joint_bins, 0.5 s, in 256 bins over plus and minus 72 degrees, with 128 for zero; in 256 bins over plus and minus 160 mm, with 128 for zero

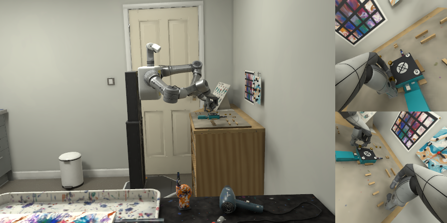R joints 34 71 -41 133 57 -61 31, 549 -247 1024, 0 0 -100, 80 59 0, 6, tips 17 35 122, 18 67 124, 7 47 80, -10 44 71. L joints 93 36 -116 126 39 -77 138, 554 40 949, 1 0 -100, -98 -19 -1, 3, tips 17 -37 122, 19 -64 124, 7 -48 68, -11 -46 61. Torso joints 795. Base. Camera 313 -2492 1437, -5 98 -18, 100 4 -4

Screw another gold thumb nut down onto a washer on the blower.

128 128 128 128 128 128 128 15 128 128 128 128 128 128 128 128 128 128 128 128 128 128 128 128 128 128 128 0 128 128 128 128 128 128 128 128 128 128 128 128 128 128 128 128
